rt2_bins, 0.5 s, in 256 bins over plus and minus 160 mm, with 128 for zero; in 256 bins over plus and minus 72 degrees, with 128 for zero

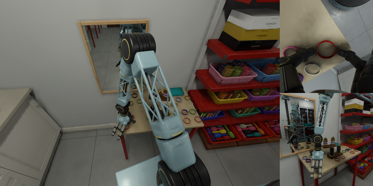R 564 104 13, -1 1 -100, -58 82 2, 57, tips 0 -41 165, 30 125 157, 0 39 168, -30 125 157. Base. Camera 16 175 956, 66 -24 -71, -34 -94 0

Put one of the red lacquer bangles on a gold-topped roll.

0 128 128 128 128 128 128 178 128 132 126 128 126 130 128 123 126 128 126 130 128 128 128
